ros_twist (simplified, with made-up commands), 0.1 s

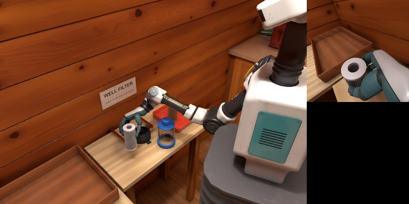R 542 -94 172, -21 72 -66, 96 28 0, 50, tips 15 15 124, 21 79 125, 4 80 126, -13 76 122, -27 75 110. Base. Camera 59 612 956, 36 -73 -58, -91 -42 -4

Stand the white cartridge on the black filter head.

twist: {linear: {x: 0.035, y: -0.224, z: 0.001}, angular: {x: 0.00, y: -0.05, z: -0.38}}
gripper: {position: 0.035}
thumb: {thumb_x: 0.000, thumb_y: 0.011, thumb_z: -0.010}
index: {index_x: -0.001, index_y: -0.009, index_z: -0.010}
middle: {middle_x: -0.003, middle_y: -0.018, middle_z: -0.005}
ring: {ring_x: 0.000, ring_y: 0.000, ring_z: 0.000}
little: {little_x: 0.000, little_y: 0.000, little_z: 0.000}
cmd_vel: {linear: {x: 0.000, y: 0.000}, angular: {z: 0.00}}
